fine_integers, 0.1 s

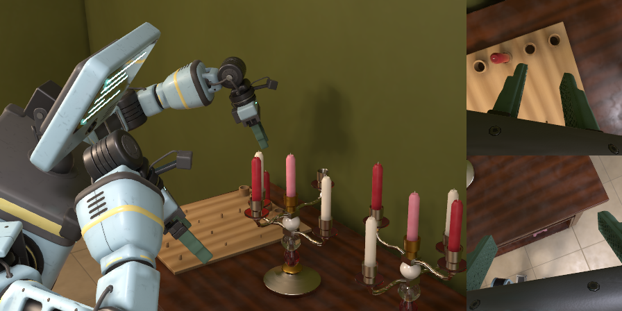R 401 -179 355, 54 20 -82, 34 -94 0, 110. L 547 550 256, 37 -1 -93, -3 -100 0, 37. Base. Camera 493 -1256 928, -2 93 -37, 100 0 -4
40063,-17914,35460,-28540,-5044,-9010,11000,54701,54955,25622,30842,-501,5897,3672,0,0,0

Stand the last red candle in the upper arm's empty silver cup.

40076,-17920,35449,-28545,-5042,-9006,11000,55039,58355,21422,30842,-501,5897,3672,-11,-6,4
